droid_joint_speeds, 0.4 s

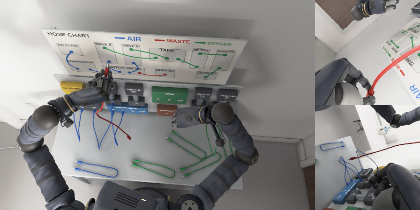R joints 86 55 -29 109 118 -101 -41, 407 -225 545, 42 7 -90, -17 99 0, 26, tips 15 19 124, 15 75 125, 6 44 74, -10 40 66, -22 39 59. L joints 105 29 -36 101 81 -63 -63, 483 35 800, 94 -34 0, 34 94 -1, 1, tips 13 -34 124, 16 -56 126, 6 -45 63, -10 -43 56, -22 -42 51. Torso joints 815. Base. Camera 69 -112 1442, 42 -2 -91, -5 -100 -1

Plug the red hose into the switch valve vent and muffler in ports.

[0.00, 0.00, 0.00, 0.00, 0.00, 0.00, 0.00, 0.73, 0.000, 0.000, 0.000, 0.000, 0.000, 0.000, 0.000, 0.000, 0.000, 0.000, 0.000, 0.000, 0.000, 0.000, 0.000, 0.00, 0.00, 0.00, 0.00, 0.00, 0.00, 0.00, 1.00, 0.000, 0.000, 0.000, 0.000, 0.000, 0.000, 0.000, 0.000, 0.000, 0.000, 0.000, 0.000, 0.000, 0.000, 0.000, 0.000, 0.000, 0.000, 0.000]
